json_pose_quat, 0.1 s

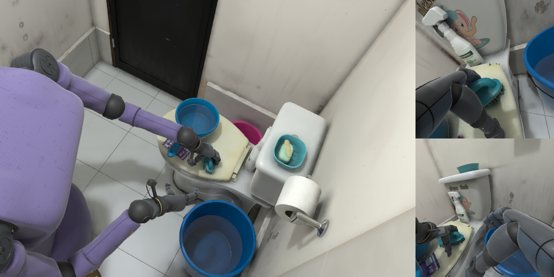R 652 31 159, 19 74 -64, 97 -25 0, 83, tips 17 -11 104, 26 92 107, 7 92 107. L 754 210 25, -3 -9 -100, -97 -22 5, 83, tips 17 11 104, 26 -92 106, 7 -92 106. Camera 558 -433 1310, 14 50 -85, 99 -1 16
{"right": {"position": [0.652, 0.031, 0.159], "rotation": [0.259, -0.715, -0.556, -0.335], "gripper": 0.083, "thumb": [0.017, -0.011, 0.104], "index": [0.026, 0.092, 0.107], "middle": [0.007, 0.092, 0.107]}, "left": {"position": [0.754, 0.210, 0.025], "rotation": [0.046, 0.782, -0.621, 0.016], "gripper": 0.083, "thumb": [0.017, 0.011, 0.104], "index": [0.026, -0.092, 0.106], "middle": [0.007, -0.092, 0.106]}}

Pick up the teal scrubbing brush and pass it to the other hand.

{"right": {"thumb": [0.017, -0.005, 0.105], "index": [0.026, 0.086, 0.107], "middle": [0.007, 0.086, 0.107]}, "left": {"position": [0.753, 0.210, 0.025], "rotation": [0.047, 0.780, -0.624, 0.013], "index": [0.026, -0.092, 0.107], "middle": [0.007, -0.092, 0.107]}}
